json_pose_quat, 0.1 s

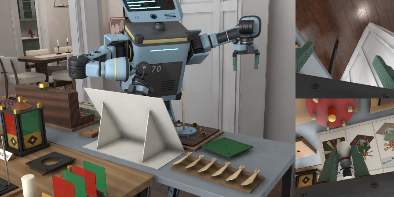R 404 -292 127, 26 -43 -86, 85 52 0, 24. L 450 330 281, 0 0 -100, 11 99 0, 110. Base. Camera 1871 -739 551, -91 33 -24, 35 93 -4
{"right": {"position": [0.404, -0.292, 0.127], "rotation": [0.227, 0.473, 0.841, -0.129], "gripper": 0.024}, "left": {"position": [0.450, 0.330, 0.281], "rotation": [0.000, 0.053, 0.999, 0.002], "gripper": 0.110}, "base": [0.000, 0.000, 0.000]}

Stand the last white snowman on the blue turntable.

{"right": {"position": [0.430, -0.229, 0.123], "rotation": [0.239, 0.360, 0.897, -0.095], "gripper": 0.000}, "left": {"rotation": [0.000, 0.053, 0.999, 0.001]}}
